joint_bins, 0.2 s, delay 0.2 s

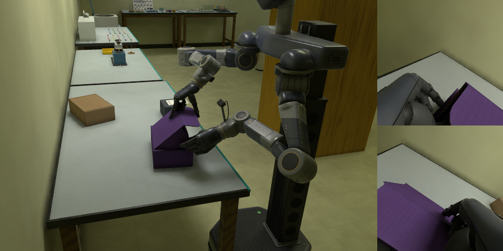R joints 29 86 -87 123 50 -88 94, 415 -30 159, 2 15 -99, 100 1 2, 72, tips 15 -12 123, 16 105 124, 7 43 74, -10 40 66, -22 39 59. L joints 68 49 -130 129 -31 -78 154, 437 109 103, 67 -56 -49, -64 -77 0, 14, tips 15 -27 125, 15 -67 126, 7 -44 74, -10 -41 65, -22 -39 59. Torso joints 534. Base. Camera 670 1187 677, -20 -89 -41, -98 21 2

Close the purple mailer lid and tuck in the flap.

128 128 129 128 129 128 128 189 128 128 128 128 128 128 128 128 129 128 128 128 128 128 128 132 157 143 147 173 135 104 37 128 128 128 128 128 128 128 128 128 128 128 128 128 128 128 127 128 128 128
